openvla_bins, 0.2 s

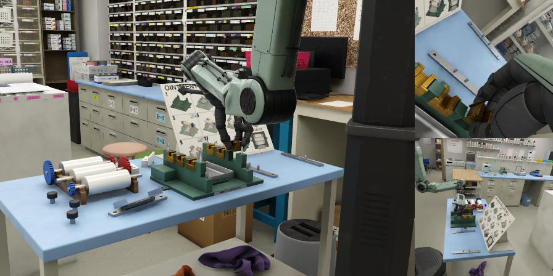R 81 15 1313, 11 99 6, 79 -12 60, 22, tips 20 35 148, 31 76 150, 8 77 150, -14 51 68. Base. Camera 420, 2 -98 -22

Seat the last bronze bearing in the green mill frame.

128 129 129 129 132 125 17 128 128 128 128 128 128 128 128 128 128 128 128 128 128 128
